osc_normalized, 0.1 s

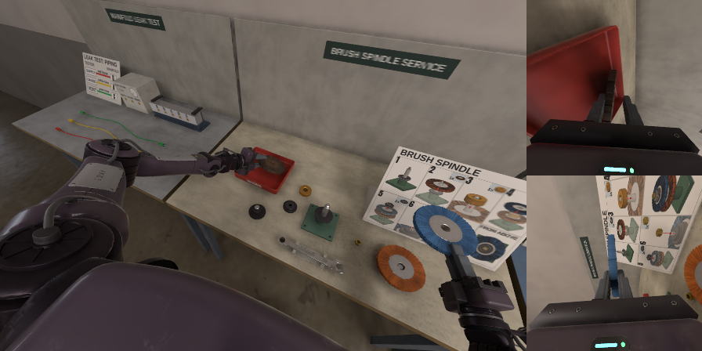R 476 -298 226, 97 26 0, 0 0 -100, 12. L 676 319 70, 77 -39 -50, 44 -23 87, 32. Base. Camera 125 34 706, 58 29 -77, 45 -89 0

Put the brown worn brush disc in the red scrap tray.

[0.000, 0.000, 0.000, 0.000, 0.000, 0.000, 1.00, -0.008, 0.002, -0.017, 0.031, 0.031, 0.000, 0.19, 0.000, 0.000, 0.000]
